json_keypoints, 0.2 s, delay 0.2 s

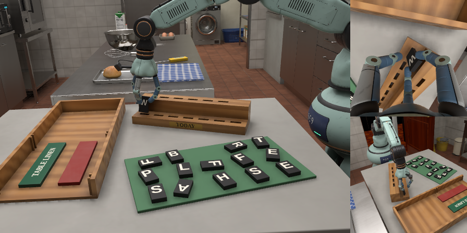R 686 -97 93, 12 0 -99, -37 -93 -4, 36, tips 0 -24 145, 24 12 146, -25 12 146. Base. Camera 594 1052 481, -2 -93 -37, -100 4 -4
{"arm": {"points": [671.4, -96.0, 212.4, 696.3, -70.7, 94.5, 675.8, -122.4, 92.2], "thumb": [0.0, -23.8, 144.9], "index": [23.7, 11.6, 145.9], "middle": [-24.5, 11.7, 146.0]}, "base": [0.0, 0.0, 0.000]}

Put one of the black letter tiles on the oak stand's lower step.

{"arm": {"points": [666.8, -103.2, 205.9, 691.2, -81.5, 88.6, 676.1, -119.5, 85.6], "thumb": [0.0, -23.3, 145.4], "index": [17.8, 10.5, 144.3], "middle": [-19.1, 11.1, 144.4]}, "base": [-0.2, -0.1, 0.000]}
